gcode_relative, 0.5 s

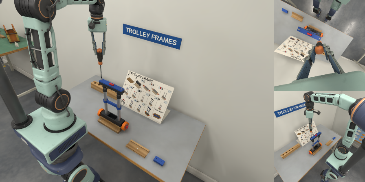R 411 83 559, 0 0 -100, -64 77 0, 31. Base. Camera -261 -598 974, 69 41 -60, 55 -83 6

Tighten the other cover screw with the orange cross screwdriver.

G91 G1 X-0.9 Y1.3 Z0.7 A0.0 B0.0 C56.7 S21.3
